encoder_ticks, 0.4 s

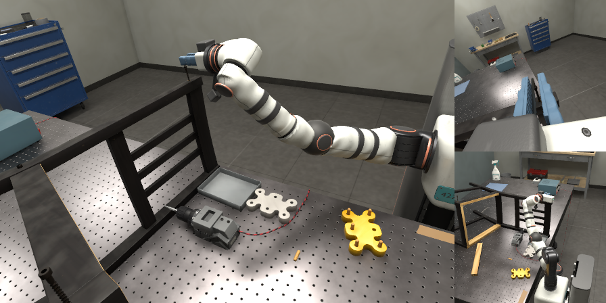R joints 108 43 36 -68 -71 31, 265 -700 388, -22 -96 -17, -98 22 1, 15. Torso joints 515. Camera 876 -182 627, -68 -47 -56, -51 86 -10
3277,2541,2463,1272,1241,2396,15,515

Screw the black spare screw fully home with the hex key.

3277,2542,2465,1273,1241,2394,15,515
